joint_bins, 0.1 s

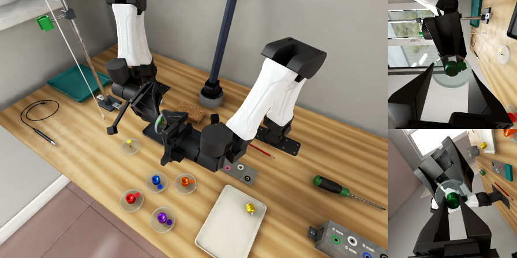R joints 29 -1 148 -59 29 -75, 341 3 187, 0 100 1, -24 1 -97, 24. L joints 18 10 136 -57 19 77, 332 28 188, 3 -100 1, 24 0 -97, 69. Camera 618 311 634, -53 -35 -77, -54 84 -1

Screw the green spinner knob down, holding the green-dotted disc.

127 128 122 134 127 173 47 128 123 129 131 127 85 199
